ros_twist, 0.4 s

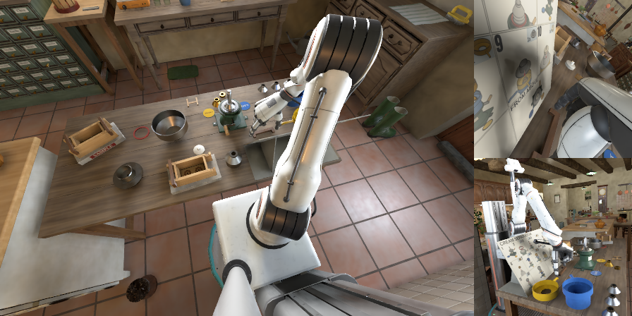R 488 -144 27, 1 0 -100, -4 100 0, 83, tips 21 -5 176, 21 138 178, 9 62 105, -14 57 94, -30 55 85. Base. Camera 4 138 739, 46 -13 -88, -27 -96 0

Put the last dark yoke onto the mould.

twist: {linear: {x: -0.002, y: 0.000, z: -0.027}, angular: {x: 0.00, y: 0.01, z: 0.00}}
gripper: {position: 0.083}
thumb: {thumb_x: 0.000, thumb_y: 0.000, thumb_z: 0.003}
index: {index_x: 0.000, index_y: 0.000, index_z: 0.000}
middle: {middle_x: 0.000, middle_y: 0.000, middle_z: 0.000}
ring: {ring_x: 0.000, ring_y: 0.000, ring_z: 0.000}
little: {little_x: 0.000, little_y: 0.000, little_z: 0.000}
cmd_vel: {linear: {x: 0.000, y: 0.000}, angular: {z: 0.000}}
